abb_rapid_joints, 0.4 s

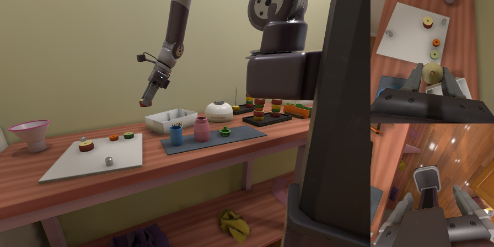R joints -14 0 25 122 0 32 14, 326 -124 1107, 0 0 -100, 0 -100 0, 94. L joints 76 27 35 97 -86 29 -38, 57 625 1015, -40 39 -83, 69 73 1, 44. Torso joints 833. Base. Camera -460 147 1141, 82 48 -31, 49 -87 -5
T_ROB_R: MoveAbsJ [-13.5,0.5,25.4,122.3,-0.2,31.9,13.7], vmax, fine, tool0;
T_ROB_R: g_MoveTo 94.0;
T_ROB_L: MoveAbsJ [76.2,26.9,35.0,97.1,-86.4,28.7,-38.5], vmax, fine, tool0;
T_ROB_L: g_MoveTo 43.7;
Set_torso [832.7];
Set_base [0.0,0.0,0.0];

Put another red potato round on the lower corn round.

T_ROB_R: MoveAbsJ [-13.5,0.5,25.3,122.4,-0.1,31.9,13.6], vmax, fine, tool0;
T_ROB_L: MoveAbsJ [62.3,17.1,41.4,103.5,-93.7,27.9,-32.5], vmax, fine, tool0;
T_ROB_L: g_MoveTo 33.8;
Set_base [0.1,0.0,0.0];
